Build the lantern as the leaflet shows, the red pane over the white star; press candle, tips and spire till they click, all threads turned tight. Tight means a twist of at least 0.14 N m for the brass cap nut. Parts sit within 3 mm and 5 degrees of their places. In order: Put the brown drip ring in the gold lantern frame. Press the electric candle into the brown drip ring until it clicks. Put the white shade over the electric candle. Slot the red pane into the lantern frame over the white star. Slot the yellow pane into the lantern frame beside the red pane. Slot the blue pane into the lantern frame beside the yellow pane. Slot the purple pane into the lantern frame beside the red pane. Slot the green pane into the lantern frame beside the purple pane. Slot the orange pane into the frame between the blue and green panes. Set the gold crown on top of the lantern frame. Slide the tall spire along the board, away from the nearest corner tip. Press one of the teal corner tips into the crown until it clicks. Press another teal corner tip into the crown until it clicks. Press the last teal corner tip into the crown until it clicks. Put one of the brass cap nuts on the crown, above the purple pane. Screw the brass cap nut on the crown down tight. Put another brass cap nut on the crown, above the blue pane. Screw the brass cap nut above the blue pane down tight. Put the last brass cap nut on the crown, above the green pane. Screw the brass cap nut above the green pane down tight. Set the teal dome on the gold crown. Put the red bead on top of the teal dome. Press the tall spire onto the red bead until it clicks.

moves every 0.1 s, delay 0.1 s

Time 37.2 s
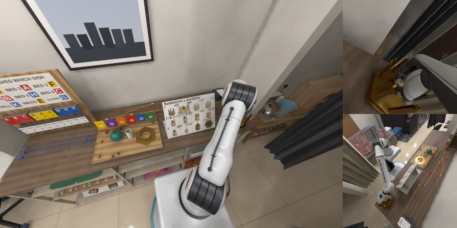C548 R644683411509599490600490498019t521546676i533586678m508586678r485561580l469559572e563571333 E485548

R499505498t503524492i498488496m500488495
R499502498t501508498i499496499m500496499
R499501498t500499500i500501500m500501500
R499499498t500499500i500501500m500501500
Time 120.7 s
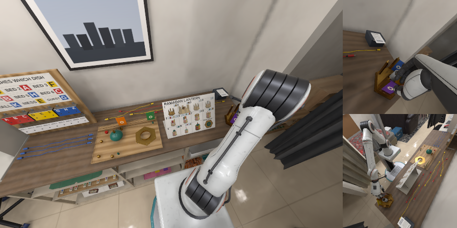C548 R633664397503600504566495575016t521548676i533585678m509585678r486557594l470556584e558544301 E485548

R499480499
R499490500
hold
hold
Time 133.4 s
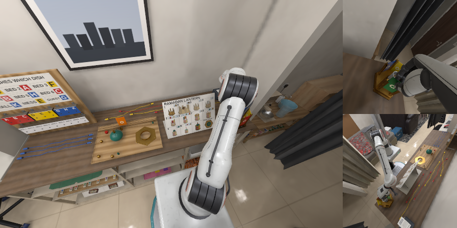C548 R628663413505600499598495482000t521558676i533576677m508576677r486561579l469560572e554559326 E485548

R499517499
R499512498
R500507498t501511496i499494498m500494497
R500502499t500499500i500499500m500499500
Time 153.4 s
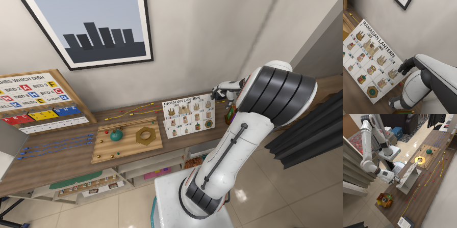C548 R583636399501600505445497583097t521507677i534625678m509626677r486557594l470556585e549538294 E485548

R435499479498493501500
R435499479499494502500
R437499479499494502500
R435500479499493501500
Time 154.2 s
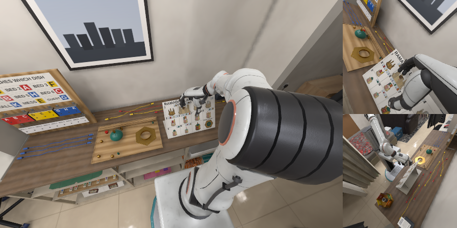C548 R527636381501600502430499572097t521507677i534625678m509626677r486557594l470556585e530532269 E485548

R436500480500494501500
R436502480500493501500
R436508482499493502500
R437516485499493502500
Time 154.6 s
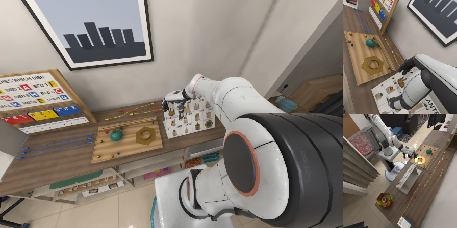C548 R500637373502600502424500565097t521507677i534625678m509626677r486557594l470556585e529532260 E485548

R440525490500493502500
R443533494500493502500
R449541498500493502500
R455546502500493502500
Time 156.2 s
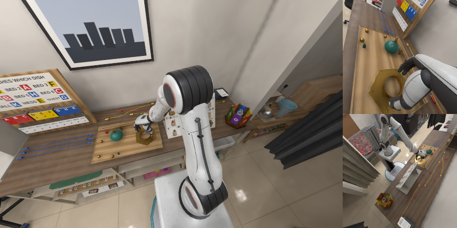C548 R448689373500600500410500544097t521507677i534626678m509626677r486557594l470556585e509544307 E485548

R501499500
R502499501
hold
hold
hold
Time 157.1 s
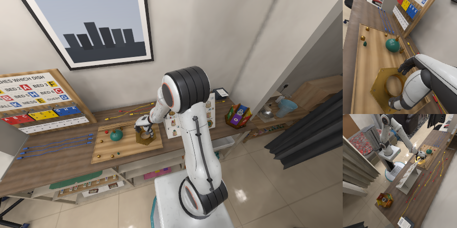C548 R448694372500600500410500544097t521507677i534626678m509626677r486557594l470556585e508545309 E485548

R501508499t500506500i500494500m500495500
R501505499t500506500i500494500
R501502499t500505500i500494500m500495500
Rt500504500i500494500
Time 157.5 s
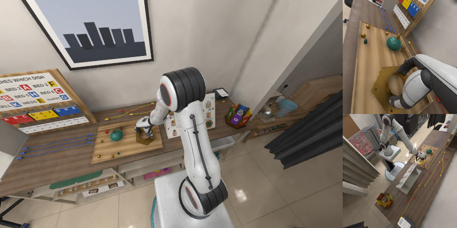C548 R448697372500600500410500544087t521513677i534620678m509622677r486557594l470556585e507547311 E485548

Rt500504500i500494500m500495500
Rt500505500i500499500m500495500
Rt500501500
Rm500500501
Rt501511500i499494500m500496500r500501498l500500498
Rt501522499i499489500m500491499r500500496l500500496
Rt502529497i499485499m500487498r500500496l501500496
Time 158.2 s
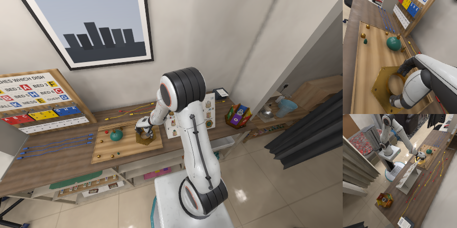C548 R448697372500600500410500544081t521514677i534617678m509617678r486557593l470556584e507547311 E485548

Rr500500496l501501496
Rt502529496i499484499m500486498r500500496l501501496
Rr500501496
Rr500501496l500501497
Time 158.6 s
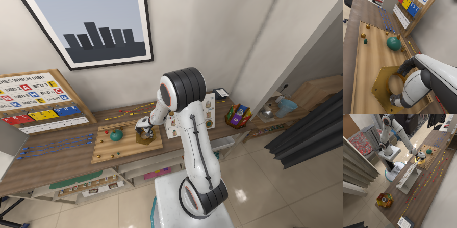C548 R448697372500600500410500544078t521516677i534616678m509616678r486557587l470557579e507547311 E485548

Rr499501496l500501497
R501500499
R501492499r499501497l500501497
R502480499
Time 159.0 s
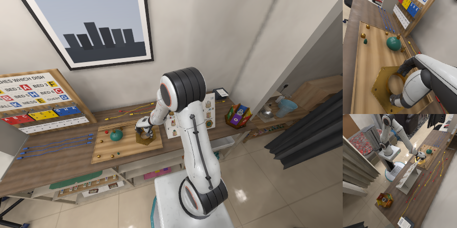C548 R448697372500600500410500544078t521516677i534616678m509616678r486558583l470558575e507547311 E485548

R502466503500502500500
R503455506500505500500r500502499l500501499
R504447509500507500500
R504442510500508500500
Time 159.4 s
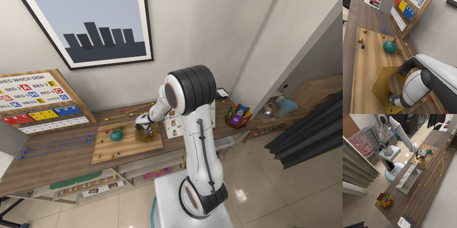C548 R449685373500600500412500547078t521516677i534616678m509615678r486559580l469559573e511541303 E485548

R504439511500509500500r500502499
R505439512500509500500
R506438512500509500500
R507435513500509500500
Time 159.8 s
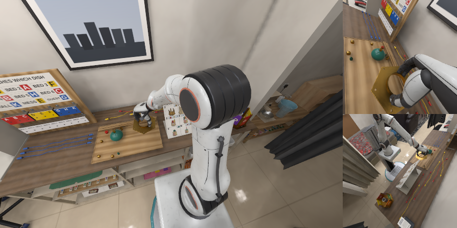C548 R451660378500600500419499558078t521516677i534616678m509615678r486561579l469560572e519535288 E485548

R511434513499510499500
R516433514499511499500
R525436515500512499500
R534442514500513500500
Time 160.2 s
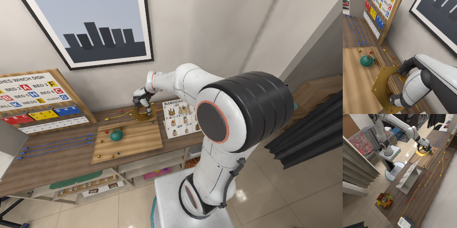C548 R455633384500600500429500570078t521516677i534616678m509615678r486561579l469560572e525533277 E485548

R543450514500514500500
R552459513500513499500
R558470512500512499500
R563479511500512499500
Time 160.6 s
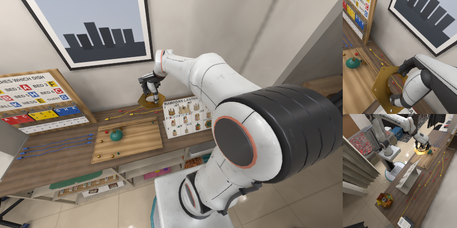C548 R473613389499600500444500583078t521516677i534616678m509615678r486561579l469560572e529532269 E485548

R566488510500512499500
R567494508500511498500
R566498507500510498500
R566499507500510498500
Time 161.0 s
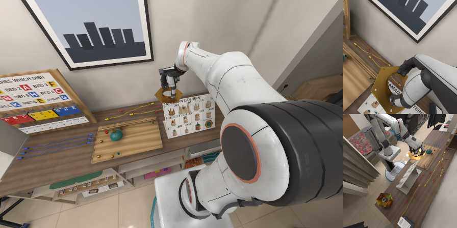C548 R500608394499600500459499591078t521516677i534616678m509615678r486561579l469560572e530532263 E485548

R567500507500510499500
R565500507500510499500
R565500507500510498500
R565501507500510498500
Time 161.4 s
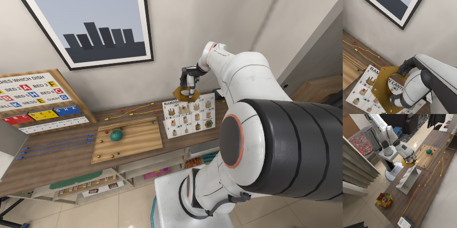C548 R529609397498600500473500596078t521516677i534616678m509615678r486561579l469560572e529532265 E485548

R566503507500510498500
R566505507500510498500
R564506507501510498500
R565508507501511498500
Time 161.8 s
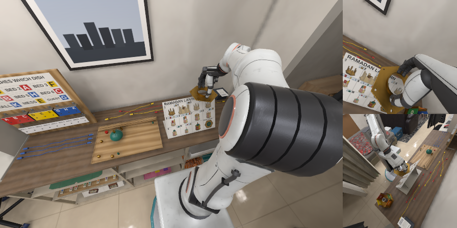C548 R557612399499600500487500599078t521516677i534616678m509615678r486561579l469560572e531532272 E485548

R565510507500511498500
R563513507500510499500
R562515507500510499500
R562517507501510498500
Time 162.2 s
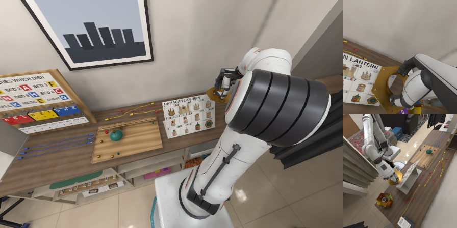C548 R585618403498600499503501600078t521516677i534616678m509615678r486561579l469560572e538534282 E485548

R563519507501511498500
R562521506501511498500
R560521507501510498500
R560521507501510498500
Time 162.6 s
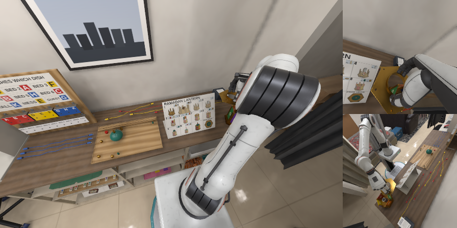C548 R611627406498600499518501598078t521516677i534616678m509615678r486561579l469560572e549538293 E485548

R559521507501510498500
R557521506501510498500
R545520504501508498500
R527519502501505498500
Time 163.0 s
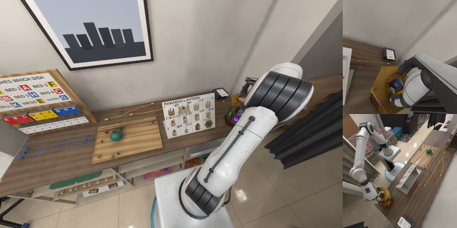C548 R637638409498600499532501595078t521516677i534616678m509615678r486561579l469560572e563547303 E485548

R511512501
R503503501
hold
hold
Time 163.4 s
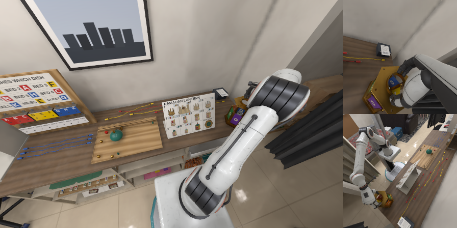C548 R644645410499600500536501593078t521516677i534616678m509616678r486561579l469560572e567551306 E485548

hold
hold
hold
R498496498
hold
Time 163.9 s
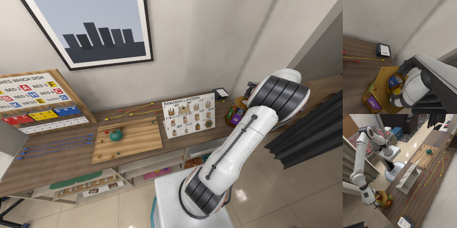C548 R644644410500600500536500593078t521516677i534616678m509616678r486561579l469560572e567551306 E485548

hold
hold
R499507499
R499516499500501499500
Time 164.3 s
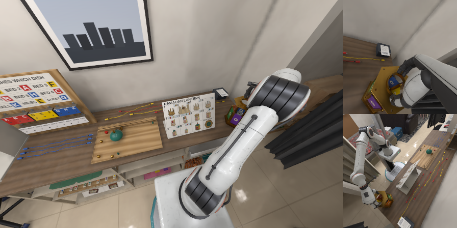C548 R644644410500600500536500593078t521516677i534616678m509616678r486561579l469560572e567551306 E485548

R499523499
R499522499
R500519499501500500500
R500516498
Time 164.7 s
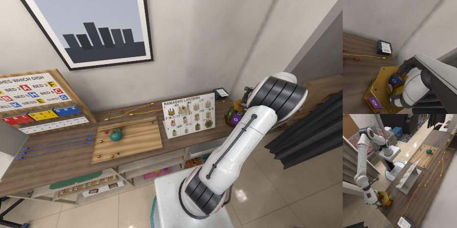C548 R644654410501600500537500593078t521516677i534616678m509616678r486561579l469560572e568552308 E485548

R500507498
R499499499
hold
hold
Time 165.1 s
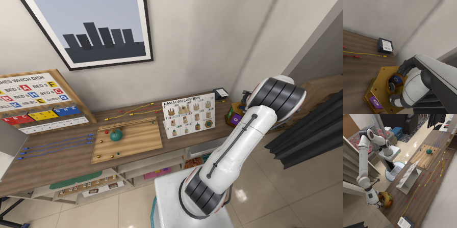C548 R644659410501600500537499593078t521516677i534616678m509615678r486561579l469560572e570554309 E485548

hold
R499499499
R499502499
R499504499
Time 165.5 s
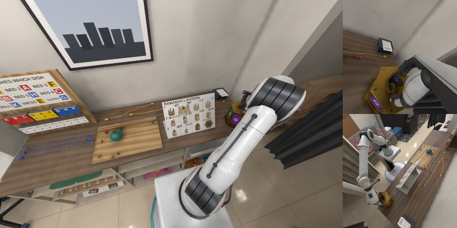C548 R644659410501600500537499593078t521516677i534616678m509616678r486561579l469560572e570554309 E485548

R499503499
R499502499
R499502499
R499502498
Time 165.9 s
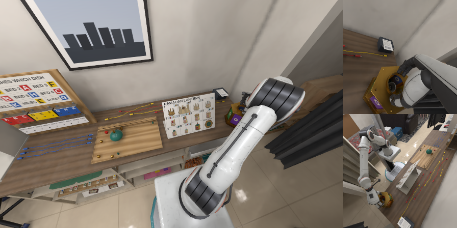C548 R644662410501600500537499593078t521516677i534616678m509615678r486561579l469560572e570555310 E485548

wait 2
R500498499
hold
R499500499t501519498i499490499m500491498
Rt500504500i500498500m500498500
R499499499t500499500i500501500m500501500
Rt500499500i500501500m500501500
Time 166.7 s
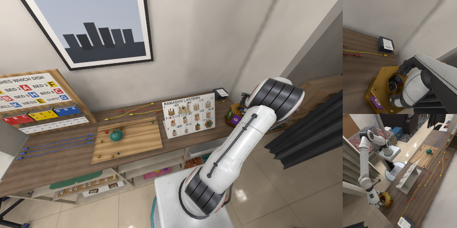C548 R644663410501600500537499593081t521515677i534617678m509617678r486561579l469560572e571555310 E485548

Rt500499500i500502500m500502500
Rt500498500i500502500m500502500
Rt500495500i500506500m500507500r500499502l500499502
Rt500494500i499504500m500505500r500500505l501497507
Rt500497500r500499506l501498505
Rr500499504l502497505
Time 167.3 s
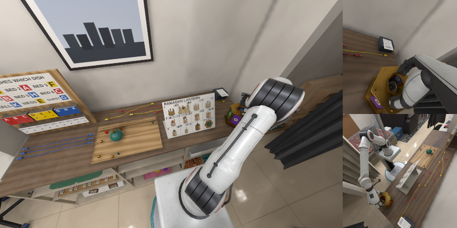C548 R644663410501600500537499593093t521509677i534623678m509623678r486561583l469557577e571555310 E485548

Rt500501500r500496506l501498504
Rr500497506l501498504
R499496499r500498505
R499485499r500500503l500500502
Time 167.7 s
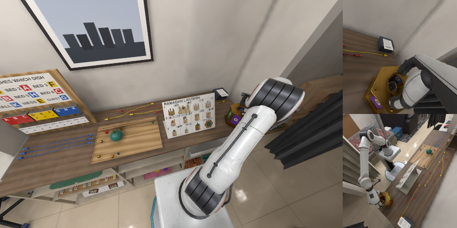C548 R644663410501600501537499593092t521509677i533623678m509623678r486557591l470554582e571555310 E485548

R500475499r500500502l500501502
R500473499
R499478499
R499487500
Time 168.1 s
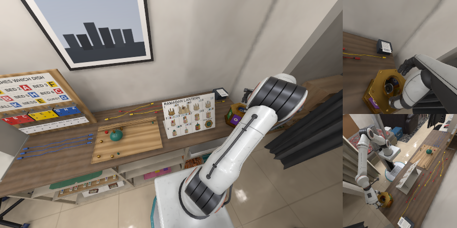C548 R644654410501600501537499593092t521509677i533623678m509623678r486557593l470555584e569553308 E485548

hold
hold
hold
hold
Rt500496501i498505501m499489497
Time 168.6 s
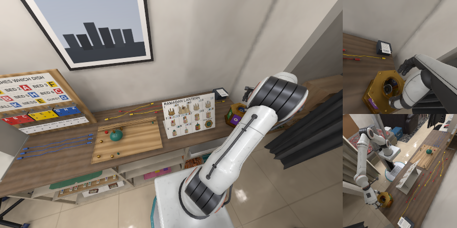C548 R644652410501600500537499593092t521509677i533623678m509623678r486557593l470555584e568552308 E485548

Rt500488501i494514501m498467482
Rt500481499i492519499m499445452
Rt500481497i491516497m500458443
Ri494510497m502479453
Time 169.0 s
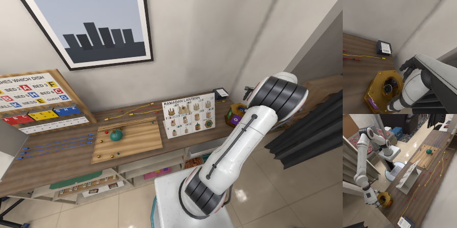C548 R644652410501600500537499593092t521493677i526641678m507573641r486557593l470555584e568552308 E485548

hold
Rm501498491
Rm500499497
hold
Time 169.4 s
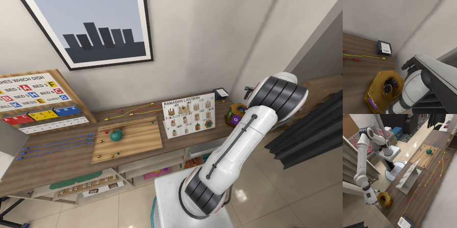C548 R644652410501600500537499593099t521485675i522648676m509562606r486557593l470555584e568552308 E485548

hold
R487492498500497500500t501510502i500490502
R473485497500494500500t501515502i500484502
R459476495500491500500t500516501i500484501
R449472494500489500500t500512500i500488500
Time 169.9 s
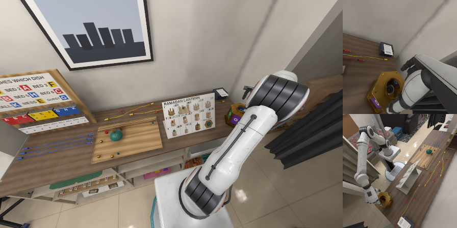C548 R639649409501600501533499594084t522494677i522638678m509562606r486557593l470555584e565549306 E485548

R444469494500488500500t500511500i500488500
R442469493500487501500t500513500i500488500
R442469493499487502500t500512500i500488500
R443469494499487502500t500510500i500488500
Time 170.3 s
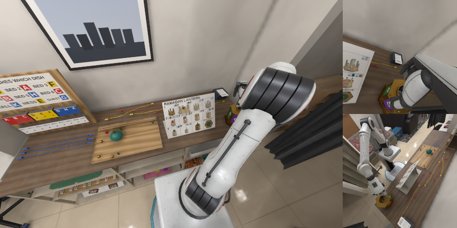C548 R616637407502600502516498599059t522511677i522620678m509562606r486557593l470555584e553540296 E485548

R442469494499487502500t500510500i500488500
R441469494500487502500t500509500i500488500
R441469494500487502500t500509500i500488500
R441471493499487502500t500510500i500495500
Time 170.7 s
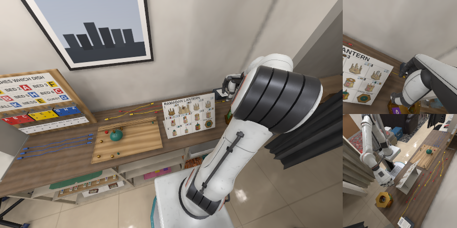C548 R591624405501600502497498600037t522524677i522605678m509562606r486557593l470555584e542535287 E485548

R440475494499487502500t500510500i500495500
R439478494499486502500t500502499i500495499
R438483493499486502500t500508498i501485497m500500497r500501497l501501498
R436487493500487502500t500503500i499498500m500501500r500500501l501500500
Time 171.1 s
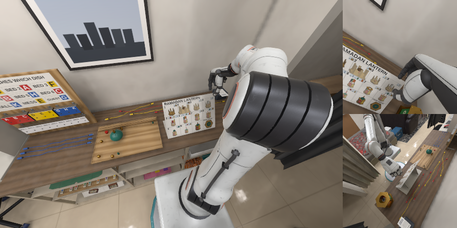C548 R565613403501600502477498597023t522535677i522597678m509561606r486557593l470555584e534533278 E485548

R436493493500487502500t500507499i500496499m500500499r499500500l500500499
R434498493499486502500t500497501i499506501m500500502r500500502l500500501
R435503493499487501500t499499501r500500501l500500501
R437506493500487502500i499504501
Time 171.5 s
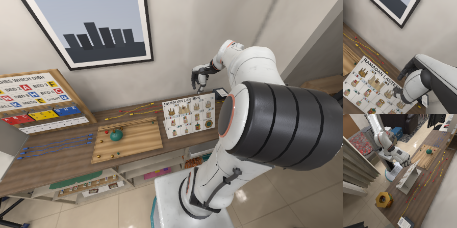C548 R537609400500600502458498591015t522540676i522591677m509562604r486557593l470556584e530532272 E485548

R436509493500487502500
R438513494500488502500
R437517494500487502500
R438520493500487502500
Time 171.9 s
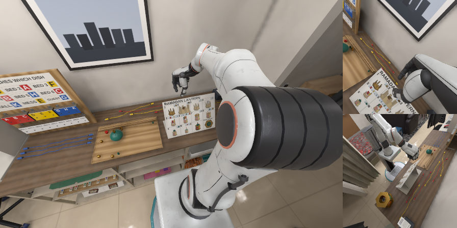C548 R510614397500600501442499581019t521538677i522595678m509562606r486557594l470555585e530532271 E485548

R440522493501487502500
R442525494501487502500
R443528494501488502500
R442531494500488502500
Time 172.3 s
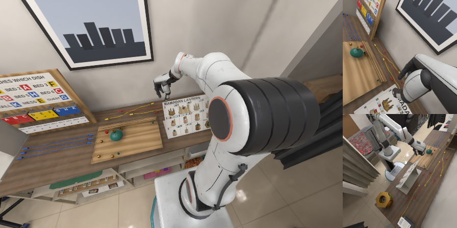C548 R483623395499600501427499568019t521538677i522595678m509562606r486557594l470555585e528532277 E485548

R445532494500487502500
R446533494501487502500
R445534494501488503500
R446533494501488503500
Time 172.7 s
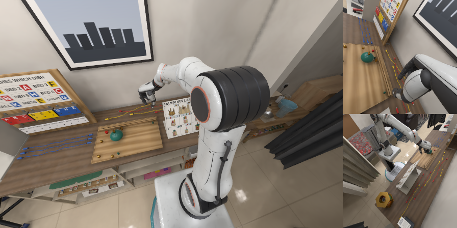C548 R459638393499600501415499552019t521538677i522595678m509562606r486557594l470555585e522535289 E485548

R446533494501488502500
R445534494501488502500
R445534494501487502500
R446533494501487502500
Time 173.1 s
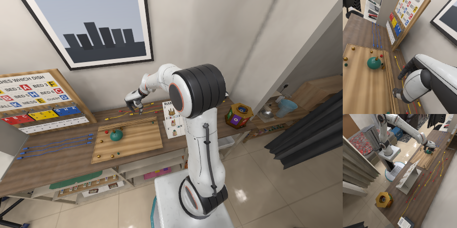C548 R435652390498600500407498536019t521538677i522595678m509562606r486557594l470555585e511541302 E485548

R446533494501488502500m499500500
R446533494501488503500
R447533495500488503500
R451532495500489502500i501500500
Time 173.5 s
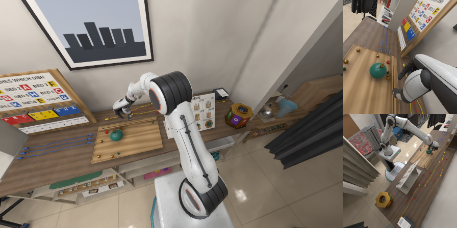C548 R411667388498600500401498517019t521538677i522595678m508562606r486557594l470555585e497552314 E485548

R468529496501493502500
R485525498501497503500
R496514500
R500504501501500502500
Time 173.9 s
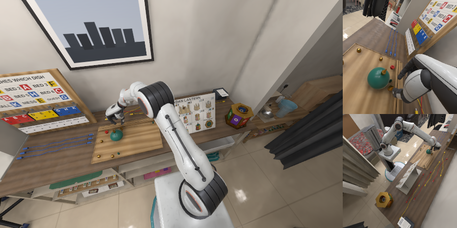C548 R396680386498600500400498505019t521538677i523595678m508562606r486557594l470555585e487564321 E485548

R501499500
hold
hold
hold
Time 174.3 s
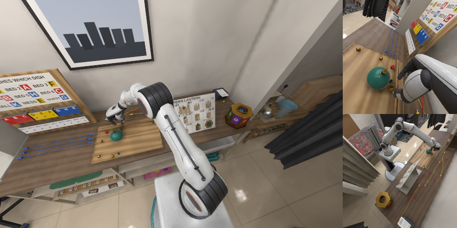C548 R395682387496600500400496505019t521538677i523595678m508562606r486557594l470555585e487565321 E485548

R502499500
R503500501
hold
hold
